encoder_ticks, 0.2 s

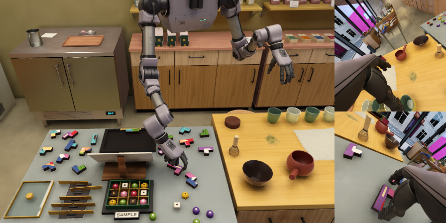R joints 19 11 67 38 -60 -52, 549 -292 42, 0 0 -100, 78 63 0, 80, tips 15 -1 125, 25 94 125, 5 94 126, -11 40 66, -27 38 60. L joints -1 22 137 17 -97 16, 419 321 311, 0 0 -100, -100 0 0, 96, tips 15 12 123, 26 -105 124, 5 -106 125, -16 -106 122, -40 -102 103. Torso joints 607. Base. Camera 1367 -635 953, -77 29 -57, 36 93 -1
2261,2169,2807,2484,1366,1460,80,15,-1,125,25,94,125,5,94,126,-11,40,66,-27,38,60,2039,2294,3605,2238,945,2227,96,15,12,123,26,-105,124,5,-106,125,-16,-106,122,-40,-102,103,607,0,0,2048

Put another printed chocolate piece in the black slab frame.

2261,2170,2806,2487,1361,1451,80,15,-1,125,25,94,125,5,95,126,-11,40,65,-27,38,59,2039,2294,3605,2238,945,2227,96,15,12,123,26,-105,124,5,-106,125,-16,-106,122,-40,-102,103,607,0,0,2048
